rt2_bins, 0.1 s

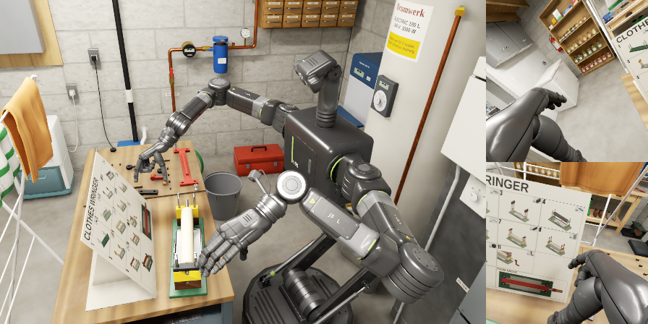R 572 -228 143, 13 42 -90, 95 -31 -1, 62, tips 15 -5 124, 15 98 125, 7 44 74, -10 40 66, -21 39 59. L 496 330 272, 34 7 -94, -92 -18 -34, 96, tips 15 12 123, 21 -106 124, 4 -106 125, -13 -107 122, -28 -104 102. Base. Camera 682 844 881, -34 -77 -54, -92 38 3

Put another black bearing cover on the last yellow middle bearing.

0 129 113 118 127 128 128 91 128 128 128 128 128 128 128 128 128 128 128 128 128 128 128 128 128 128 128 128 128 0 128 128 128 128 128 128 128 128 128 128 128 128 128 128 128 128 128 128
